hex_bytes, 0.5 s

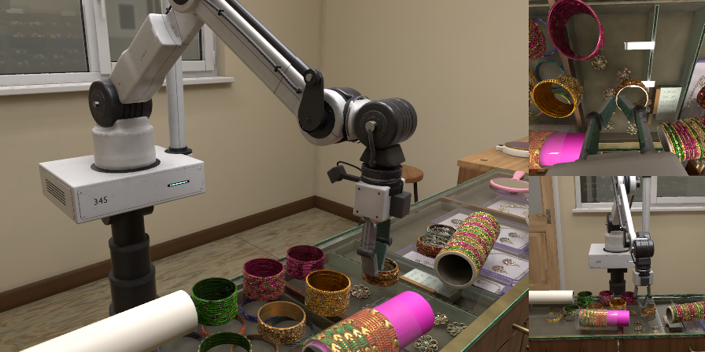R 187 358 661, 0 100 0, 65 0 76, 6. Camera 1252, 0 28 96, 100 0 0

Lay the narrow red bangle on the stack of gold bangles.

8008007F2800800800D52
